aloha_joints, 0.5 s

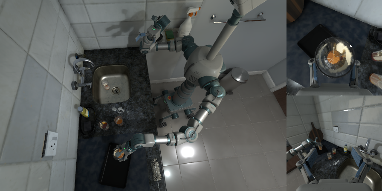R joints 80 20 -8 129 51 -99 -150, 469 -126 486, 83 55 -7, 55 -83 -5, 96. L joints 88 38 -65 55 -126 65 30, 784 404 141, 66 14 -74, 22 -98 2, 63. Torso joints 290. Camera 664 432 1099, -15 -36 -92, -95 30 4
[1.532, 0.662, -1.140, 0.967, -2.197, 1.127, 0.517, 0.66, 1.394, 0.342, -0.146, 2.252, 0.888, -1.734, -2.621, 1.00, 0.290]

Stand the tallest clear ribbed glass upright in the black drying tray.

[1.461, 0.663, -1.152, 0.910, -2.228, 1.027, 0.529, 0.56, 1.394, 0.342, -0.145, 2.253, 0.889, -1.734, -2.621, 1.00, 0.291]
